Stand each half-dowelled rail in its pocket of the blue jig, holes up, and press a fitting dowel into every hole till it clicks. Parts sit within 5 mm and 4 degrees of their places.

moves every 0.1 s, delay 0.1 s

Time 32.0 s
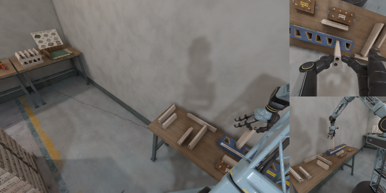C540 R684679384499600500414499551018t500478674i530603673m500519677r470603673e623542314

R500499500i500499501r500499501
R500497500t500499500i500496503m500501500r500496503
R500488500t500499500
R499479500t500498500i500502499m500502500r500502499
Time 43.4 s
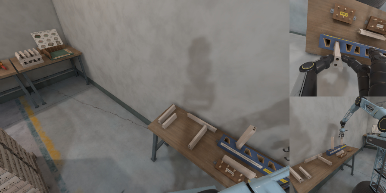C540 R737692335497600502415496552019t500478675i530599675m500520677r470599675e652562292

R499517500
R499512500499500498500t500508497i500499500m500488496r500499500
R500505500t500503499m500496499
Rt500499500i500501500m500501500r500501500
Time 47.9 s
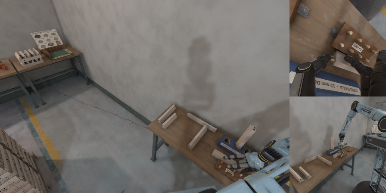C540 R674744351481598505404480522040t500467676i530622659m500531678r470624657e655575304

R491490508
R498482502
R500479500500499499500
R498481502500496498500
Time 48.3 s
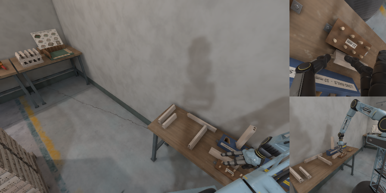C540 R672739353481598505404481521040t500467676i530622659m500531678r470624657e652570305

R490485510500489496500
R482487519499482494500
R470491531498473493500e475487535
R462493540497466491500e475491537
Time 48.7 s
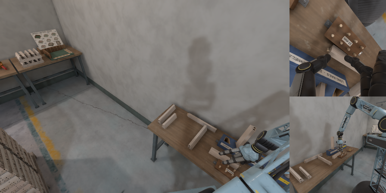C540 R667734358487599501401487504040t500467676i530622659m500531678r470624657e647565309

R458496543496463491500e473495541
R459497543495464492500
R460497542494465493500
R461498540493467494500
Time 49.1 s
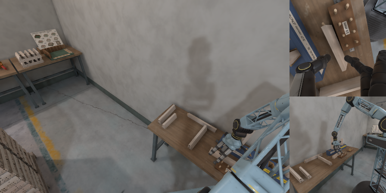C540 R649732377501600491414497450040t500467676i530622659m500531678r470624657e633562330

R468498532494473496500
R478500522495481497500
R488504512498490498500
R492510507499496499500
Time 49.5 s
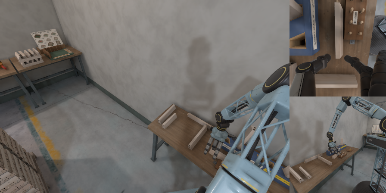C540 R639732387509599486431496427040t500467676i530622659m500531678r470624657e624563340

R495511503
R498508502
R499503501
hold
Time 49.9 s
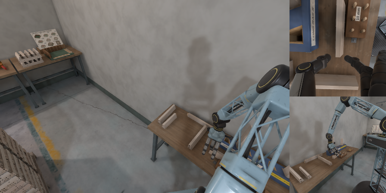C540 R638735388510598485433496426040t500467676i530622659m500531678r470624657e623566344

hold
hold
R498506497500498500500
R497513494
R497521493501498500500
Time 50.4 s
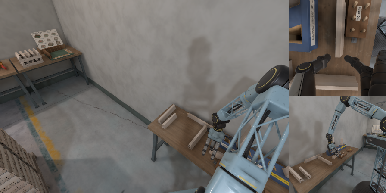C540 R637737388510598486434496425040t500467676i530622659m500531678r470624657e623566345

R500524494t500502500i500503497m500499500
R501522495500499500500t500505500m500495500
R501516498t500505500
R501512498t500505500m500495500
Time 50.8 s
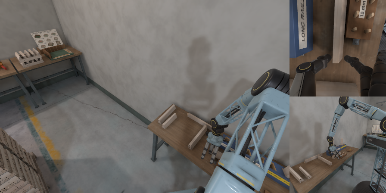C540 R637746385510599486435496424034t500470676i530621660m500527678r470624657e624573349

R501510498t500505500m500495500
R501506499t500501500m500495500
R500503500t500499500m500495500
Rt500511496i500502498m500484494r500497503
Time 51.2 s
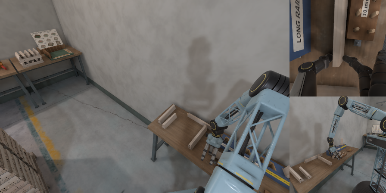C540 R638749385511599487435497424028t500473676i530621660m500524678r470624657e624575350

Rt500522491i500498501m500468485r500493506
Rt500529488i500495504m500460479r500493506
R499500499t500523491i500493505m500468485r500492506
R500497499500500501500t500520493i500494504m500473488r500492506
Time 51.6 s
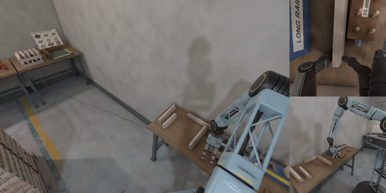C540 R638749385510599486435497424024t500475675i530613667m500522677r470618663e624575350

R501491499t500517494i500496503m500476490r500492506
R502483498501500501500t500513496i500499500m500481493r500492505
R505468496502499502500t500507498i500501499m500489496r500492505
R509455493503499503500t500504499m500493498r500492505
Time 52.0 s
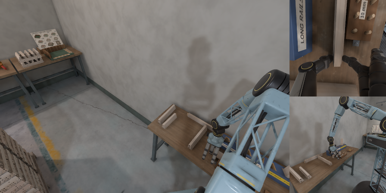C540 R638742384509599488435496424023t500475675i530607671m500522677r470608670e625569344

R514448488503499503500t500506499i500496502m500492498r500492505
R517448485503499503500t500507498i500495503m500490497r500492505
R521450482503499503500t500508497i500495503m500489496r500494503
R525454478503499504500t500508497i500495502m500490496r500497501
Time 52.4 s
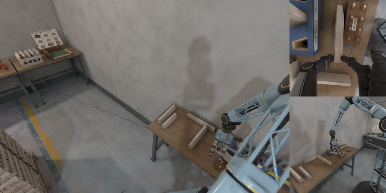C540 R645721379506600492437498423011t500480674i530603673m500514675r470599675e629554325

R529459475503500504500t500508498i500497501m500490497
R532464472503500504500t500495503i500523483m500508504r500527482
R527476477503500503500t500497503m500506505
R514490488t500498503m500505505
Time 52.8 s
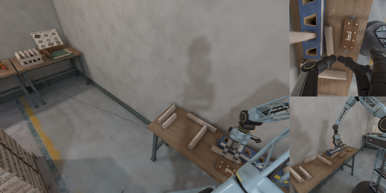C540 R655708369502600496437498422006t500483674i530610668m500512675r470610668e632547309

R504499498
Rt500503501m500496501
Rt500504501m500495500r500502498
Rt500505500m500494499
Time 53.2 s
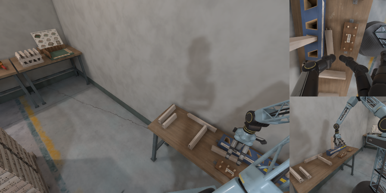C540 R657707368501600497437498422006t500483676i530624657m500513679r470623658e634546304

R502499498t500505500m500494500
R508495492501500501500t500506500m500496500
R516491485502501501500t500505500
R523488482502504501500t500504498i500499501m500494497r500502498
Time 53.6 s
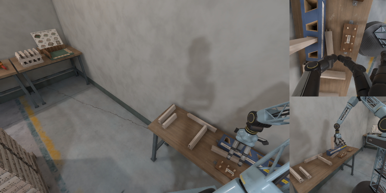C540 R660705366500600498437499422000t500487676i530624657m500508679r470622659e635546302

R526487483501511501500t500507497i500494505m500489495r500497502
R530486484501521500500t500504498i500493506m500494497r500495504
R533486484500529500500i500493506m500494498
R534486485500533500500i500493505
